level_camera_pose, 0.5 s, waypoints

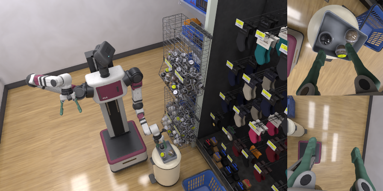R -538 943 890, 0 90 -43, -97 -10 -21, 100. L 20 1515 978, 23 96 -14, 86 -27 -44, 58. Camera 1990, -6 69 73, 100 9 0
R365736472500590457403490479100 L505879495523596486586473456058

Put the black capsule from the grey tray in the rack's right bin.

L505879502511596476599491506058
